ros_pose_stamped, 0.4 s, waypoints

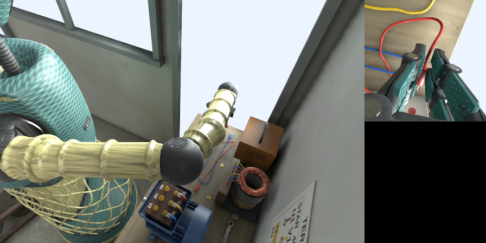R 782 168 857, 6 11 -99, 46 88 13, 12. Camera 582 -552 1709, 0 64 -76, 100 3 2
pose: {position: {x: 0.7820, y: 0.1681, z: 0.8567}, orientation: {x: 0.240, y: 0.969, z: 0.062, w: 0.015}}
gripper: {position: 0.0118}

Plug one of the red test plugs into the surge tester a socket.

pose: {position: {x: 0.8267, y: 0.1482, z: 0.8426}, orientation: {x: 0.225, y: 0.972, z: 0.067, w: 0.019}}
gripper: {position: 0.0001}
